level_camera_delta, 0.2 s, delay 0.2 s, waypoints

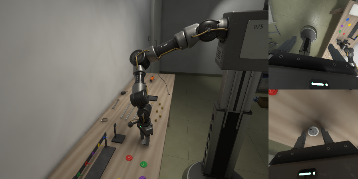R 43 660 737, 0 100 0, -43 0 90, 52. L 465 43 418, 0 100 0, -96 0 28, 110. Camera 675, -1 40 92, 100 3 0

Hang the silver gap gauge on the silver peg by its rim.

R500503500500500500500 L500500500
